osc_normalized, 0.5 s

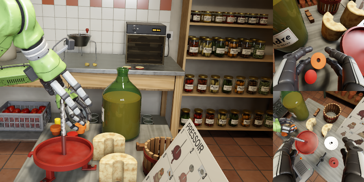R 596 -1 311, 30 43 -85, 74 -67 -8, 126, tips 18 -74 147, 18 74 147, -18 74 147, -18 -74 147. L 545 299 93, 62 -15 -77, -24 -97 0, 32, tips 18 24 146, 18 -24 146, -18 -28 148, -18 29 148. Camera 838 -675 564, -8 95 -31, 99 10 5

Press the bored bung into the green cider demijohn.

[0.000, 0.000, 0.000, 0.000, 0.000, 0.000, -1.00, 0.000, 0.000, 0.000, 0.000, 0.000, 0.000, 0.000, 0.000, 0.000, 0.000, 0.000, 0.000, -0.004, -0.002, 0.032, 0.000, 0.000, 0.000, 0.49, 0.000, 0.000, 0.000, 0.000, 0.000, 0.000, 0.000, 0.028, -0.013, 0.000, -0.036, -0.017]
